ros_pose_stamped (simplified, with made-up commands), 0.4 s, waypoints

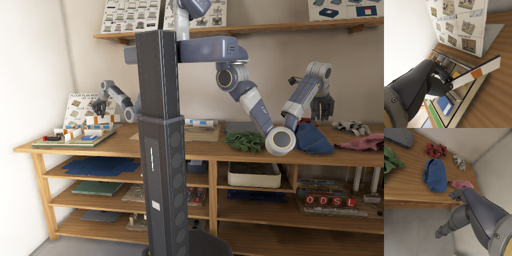R 352 -461 223, 0 0 -100, 100 0 0, 96, tips 15 -12 123, 21 106 124, 4 106 125, -13 107 122, -28 104 102. L 72 794 150, -5 -1 -100, 9 -100 0, 1, tips 14 -39 124, 24 -54 126, 6 -55 125, -10 -43 56, -22 -41 51. Base. Camera -749 -699 477, 74 62 -26, 64 -77 -3
right_pose: {position: {x: 0.3516, y: -0.4612, z: 0.2233}, orientation: {x: -0.707, y: -0.707, z: 0.001, w: 0.001}}
right_gripper: {position: 0.0960}
right_thumb: {thumb_x: 0.0150, thumb_y: -0.0121, thumb_z: 0.1231}
right_index: {index_x: 0.0211, index_y: 0.1057, index_z: 0.1242}
right_middle: {middle_x: 0.0040, middle_y: 0.1063, middle_z: 0.1253}
right_ring: {ring_x: -0.0125, ring_y: 0.1067, ring_z: 0.1216}
right_little: {little_x: -0.0281, little_y: 0.1044, little_z: 0.1022}
left_pose: {position: {x: 0.0721, y: 0.7944, z: 0.1498}, orientation: {x: 0.999, y: 0.045, z: -0.024, w: 0.003}}
left_gripper: {position: 0.0013}
left_thumb: {thumb_x: 0.0141, thumb_y: -0.0385, thumb_z: 0.1243}
left_index: {index_x: 0.0236, index_y: -0.0544, index_z: 0.1259}
left_middle: {middle_x: 0.0060, middle_y: -0.0551, middle_z: 0.1255}
left_ring: {ring_x: -0.0103, ring_y: -0.0427, ring_z: 0.0560}
left_little: {little_x: -0.0220, little_y: -0.0414, little_z: 0.0506}
base: {forward: 0.0000, left: 0.0000, turn_left: 0.000}

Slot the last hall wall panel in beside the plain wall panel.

right_pose: {position: {x: 0.3510, y: -0.4608, z: 0.2238}, orientation: {x: -0.707, y: -0.707, z: 0.001, w: 0.001}}
right_thumb: {thumb_x: 0.0149, thumb_y: -0.0120, thumb_z: 0.1231}
left_pose: {position: {x: -0.0497, y: 0.8671, z: 0.1354}, orientation: {x: 0.986, y: 0.163, z: -0.026, w: 0.004}}
left_gripper: {position: 0.0003}
left_thumb: {thumb_x: 0.0148, thumb_y: -0.0516, thumb_z: 0.1195}
left_index: {index_x: 0.0224, index_y: -0.0474, index_z: 0.1228}
left_middle: {middle_x: 0.0056, middle_y: -0.0491, middle_z: 0.1227}
left_ring: {ring_x: -0.0106, ring_y: -0.0422, ring_z: 0.0558}
left_little: {little_x: -0.0213, little_y: -0.0406, little_z: 0.0510}
base: {forward: -0.0001, left: 0.0001, turn_left: 0.000}
